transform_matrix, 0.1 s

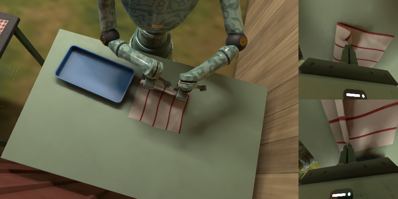R 426 -34 80, -2 0 -100, 95 -31 -2, 2. L 481 118 80, -2 0 -100, 95 -30 -2, 2. Base. Camera 866 -109 1250, -29 6 -95, 1 100 6
right matrix: 0.309 0.951 -0.023 0.426 0.951 -0.309 0.002 -0.034 -0.005 -0.023 -1.000 0.080; gripper: 0.002
left matrix: 0.305 0.952 -0.017 0.481 0.952 -0.305 0.001 0.118 -0.004 -0.016 -1.000 0.080; gripper: 0.002
base: 0.000 0.000 0.000

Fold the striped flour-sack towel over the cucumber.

right matrix: 0.309 0.951 -0.003 0.450 0.951 -0.309 -0.002 -0.042 -0.003 -0.002 -1.000 0.052; gripper: 0.000
left matrix: 0.305 0.952 0.003 0.506 0.952 -0.305 -0.002 0.110 -0.001 0.004 -1.000 0.052; gripper: 0.000
